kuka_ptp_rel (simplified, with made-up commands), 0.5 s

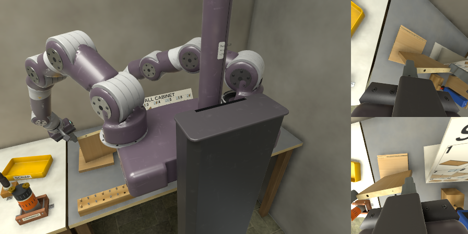R joints -42 79 19 34 -10 31 47, 516 196 992, 27 13 -95, 7 -99 -11, 0. L joints 36 56 48 47 51 35 -69, 488 381 991, 33 -31 -89, 14 -92 37, 0. Torso joints 969. Base. Camera -429 237 1659, 76 -31 -57, -39 -92 -2

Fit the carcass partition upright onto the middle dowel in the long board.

R: PTP_REL {A1 0.00, A2 1.78, A3 -1.21, A4 -1.26, A5 0.23, A6 0.79, A7 -0.26}
L: PTP_REL {A1 0.03, A2 1.42, A3 -0.76, A4 -0.82, A5 -0.29, A6 0.19, A7 0.33}
SET_torso({t1 -0.8})
